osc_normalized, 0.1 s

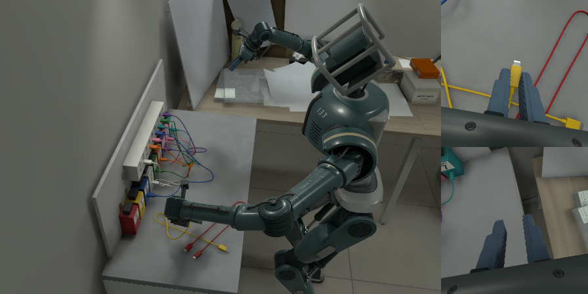R 461 -408 260, 57 -1 -82, 0 -100 1, 22. L 510 288 78, -13 -58 -80, -98 20 1, 12. Base. Camera 318 1189 1175, 9 -75 -65, -99 -13 2

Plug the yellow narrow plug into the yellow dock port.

[0.000, 0.000, 0.000, 0.000, 0.000, 0.000, 0.60, 0.030, -0.004, 0.004, 0.000, -0.001, 0.125, 1.00, 0.000, 0.000, 0.000]
